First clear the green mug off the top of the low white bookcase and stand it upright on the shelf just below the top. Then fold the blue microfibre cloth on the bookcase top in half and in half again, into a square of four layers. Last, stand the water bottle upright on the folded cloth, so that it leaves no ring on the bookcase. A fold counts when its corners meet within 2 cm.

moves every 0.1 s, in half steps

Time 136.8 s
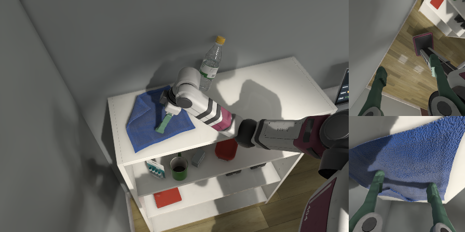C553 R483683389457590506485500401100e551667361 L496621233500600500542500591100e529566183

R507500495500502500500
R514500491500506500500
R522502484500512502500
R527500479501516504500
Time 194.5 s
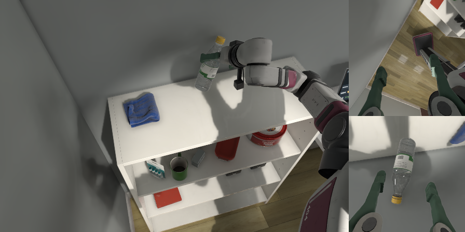C553 R532646420465569563408463490095e598647392 L496621233500600500542500591100e529566183

R520502514502506492500
hold
hold
R500500500
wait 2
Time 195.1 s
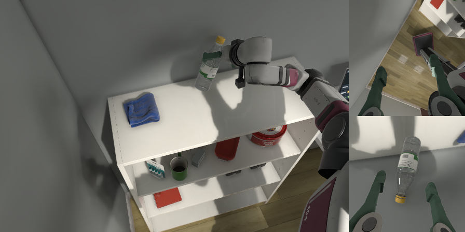C553 R533646422468570564407465491095e599646392 L496621233500600500542500591100e529566183

R499506504
R496512509
R492520519
R487526526500502500500
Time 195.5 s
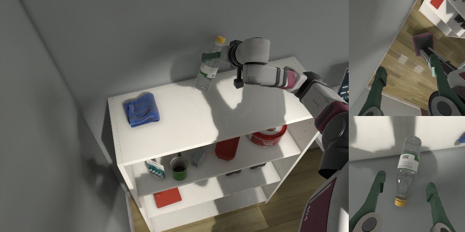C553 R533648424468570564407465492095e598648391 L496621233500600500542500591100e529566183

R483534531
R483538533
R485536532
R488530528
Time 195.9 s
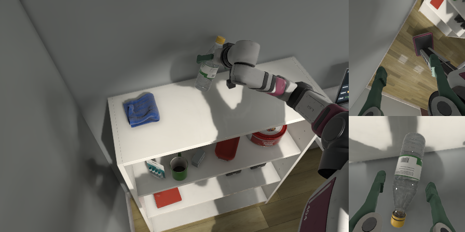C553 R529655430469570564407465493095e594656387 L496621233500600500542500591100e529566183

R490520518
R494512511500500500500
R497506505
hold
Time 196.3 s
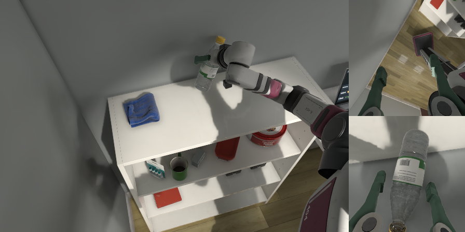C553 R527660434469570564406465493095e592658386 L496621233500600500542500591100e529566183

hold
R500500498500500500485
hold
hold
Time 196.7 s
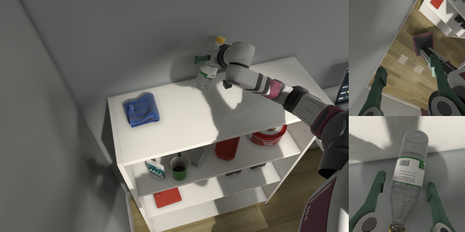C553 R527660434469570564406465493095e592658386 L496621233500600500542500591100e529566183

hold
hold
hold
R502498500500500500487
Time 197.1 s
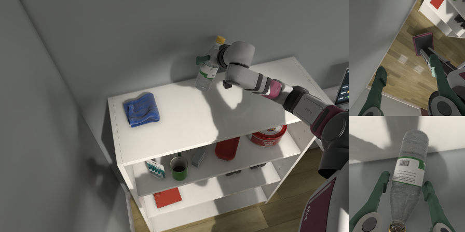C553 R527660434469570564406465493078e592658386 L496621233500600500542500591100e529566183

hold
R500500500
hold
hold
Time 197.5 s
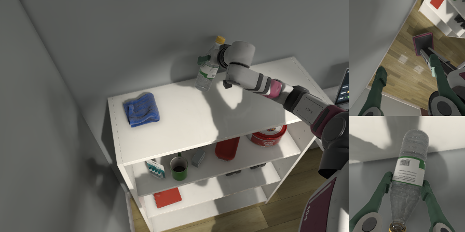C553 R528660434469570564406465493066e592658386 L496621233500600500542500591100e529566183

R500500500500500500489
hold
hold
hold
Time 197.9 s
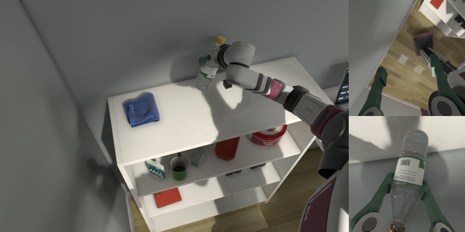C553 R528660434469570564406465493057e592658386 L496621233500600500542500591100e529566183

hold
hold
R498496498502500498500
R497490495507500495500
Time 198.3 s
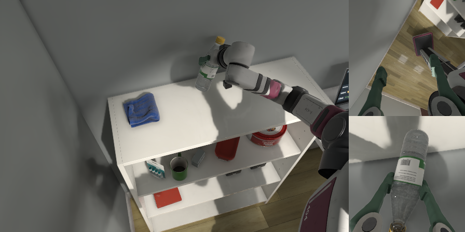C553 R527660434469570564406466492056e592658386 L496621233500600500542500591100e529566183

R492478490509498494500
R485470485511496494500
R473460480513494495500
R460454477516492493500
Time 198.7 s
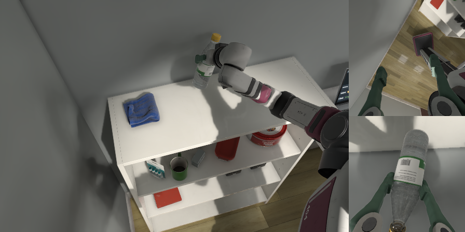C553 R523652431470565570405472486056e582661383 L496621233500600500542500591100e529566183

R444456476515492495500
R432462474513490498500
R424470472511488498500
R420476471509486498500
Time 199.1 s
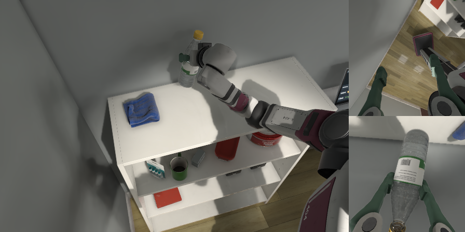C553 R510646426467560573406476477056e562662375 L496621233500600500542500591100e530566183

R419484469507486497500
R417488465507488495500
R418492463509488494500
R418494461509486494500
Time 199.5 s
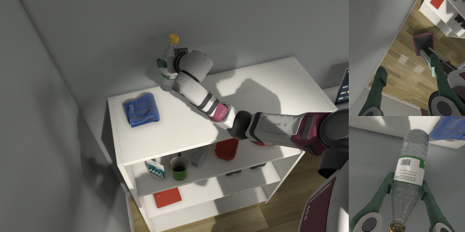C553 R489643418462557573408483465056e546659363 L496621233500600500542500591100e530566183

R419496457509486494500
R421496455512486492500
R425500456512486492500
R431502457512488492500
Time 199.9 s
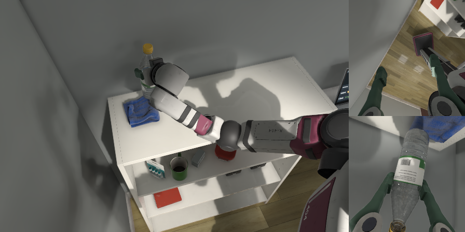C553 R474643410459554574410492457056e536656352 L496621233500600500542500591100e530566183

R441502461510488492500
R454502468507490493500
R470502477507492497500
R482502486504494499500
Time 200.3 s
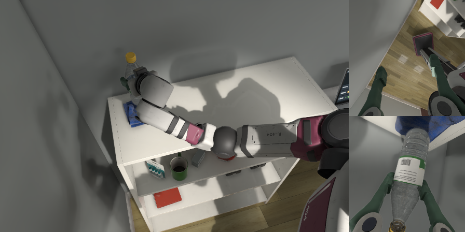C553 R463644403457551575413500450056e531653345 L496621233500600500542500591100e530566183

R493500494
hold
hold
hold
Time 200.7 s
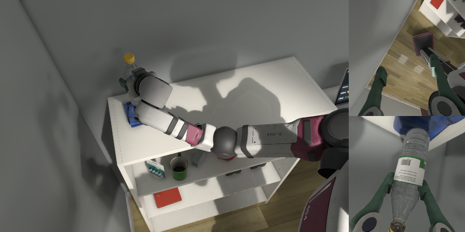C553 R461644402456550574414500449056e531653345 L496621233500600500542500591100e529566183

hold
hold
R502496498
hold
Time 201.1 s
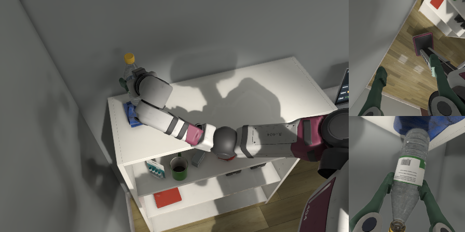C553 R462644402456551574414500449056e531653345 L496621233500600500542500591100e529566183

hold
R502498498
hold
hold
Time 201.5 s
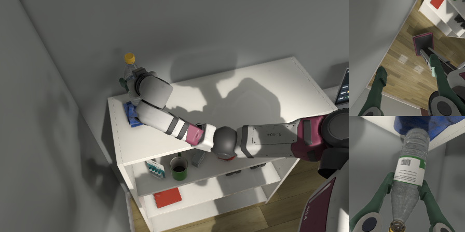C553 R462644402456551574414500449056e531653345 L496621233500600500542500591100e529566183

R500504498
R498510498
R498520498
R496526497
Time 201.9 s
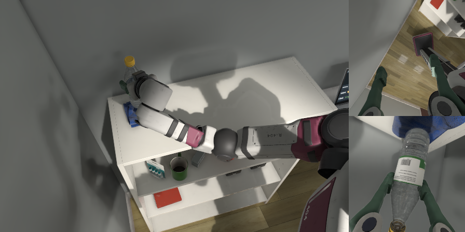C553 R461647402456550574414500449056e531654344 L496621233500600500542500591100e529566183

R496530497
R498528498
R500522498
R500516500
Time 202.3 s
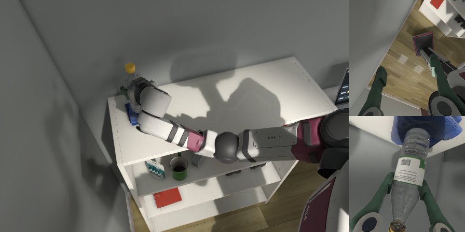C553 R460653402456550574414500449056e533657343 L496621233500600500542500591100e529566183

R500508500
R502504498
hold
hold
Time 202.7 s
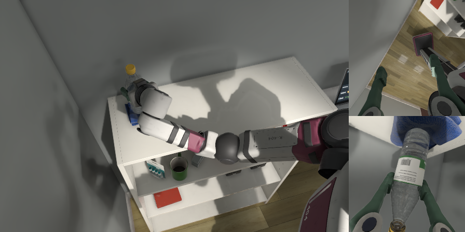C553 R461655402456550574414500449056e533657343 L496621233500600500542500591100e529566183

R500502500
hold
R500502500500500500518
hold
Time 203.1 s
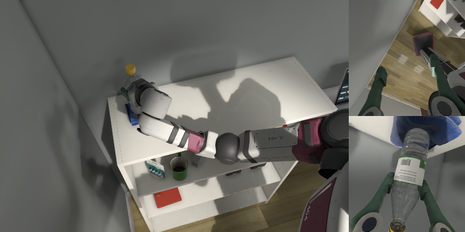C553 R461655402456550574414500449056e533658343 L496621233500600500542500591100e529566183

hold
hold
hold
hold
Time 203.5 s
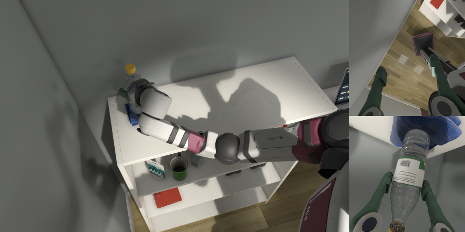C553 R460655402456550574414500449071e533658342 L496621233500600500542500591100e529566183

hold
hold
hold
hold
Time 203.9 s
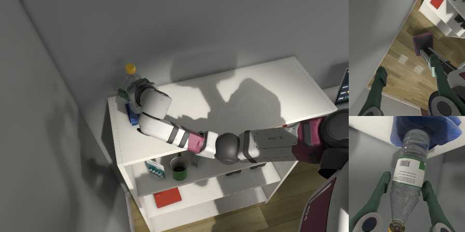C553 R461655402456550574414500449074e533658342 L496621233500600500542500591100e529566183

hold
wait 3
R500500500500500500521
hold
hold
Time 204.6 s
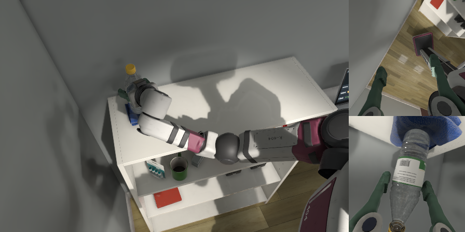C553 R460655402456550574414500449078e533658343 L496621233500600500542500591100e529566183

hold
hold
hold
hold
hold
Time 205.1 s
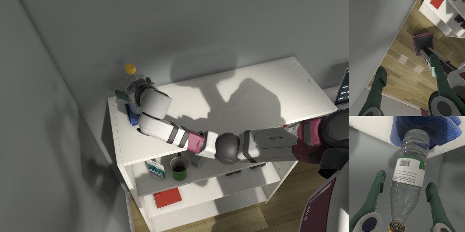C553 R460655402456550574414500449095e533658342 L496621233500600500542500591100e529566183

R503498496
R506494493498500500500
R510488484
R514480472496500499500
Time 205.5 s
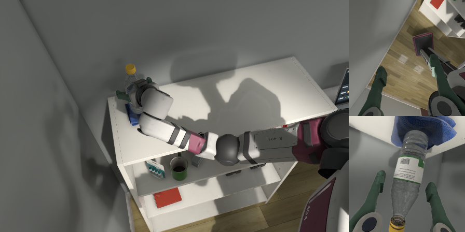C553 R462653399456551574414499449095e533658342 L496621233500600500542500591100e529566183

R520476463495498497500
R525470456495498497500
R528470453492498498500
R530470453490496498500
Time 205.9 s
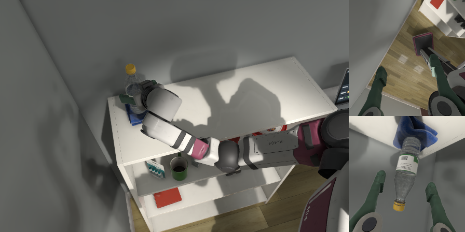C553 R467647389455556570415498447095e532658337 L496621233500600500542500591100e529566183

R530470455489496496500
R527472461487496495500
R521476468487496495500
R515484479489496496500
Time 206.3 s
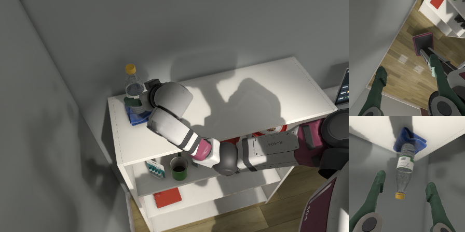C553 R473641381454563563417496444095e530656334 L496621233500600500542500591100e529566183

R509490487
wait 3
R500500500
hold
hold
R500500502
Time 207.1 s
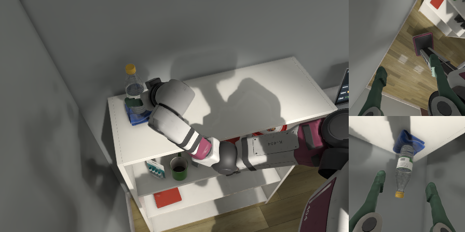C553 R473640380454564562417495444095e530655334 L496621233500600500542500591100e529566183

hold
hold
R500500500
hold
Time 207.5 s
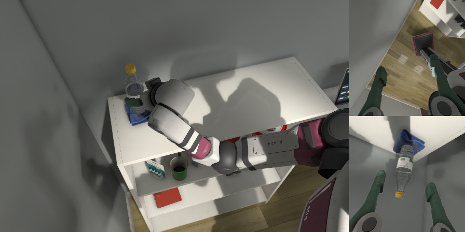C553 R473641380454564562417495444095e530655334 L496621233500600500542500591100e529566183

hold
hold
hold
hold
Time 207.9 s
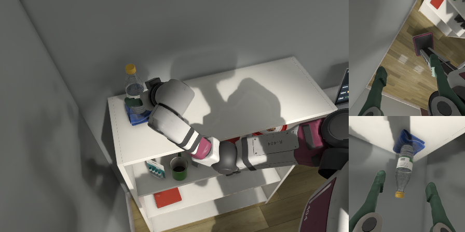C553 R473640380454564562417495444095e530655334 L496621233500600500542500591100e529566183

done
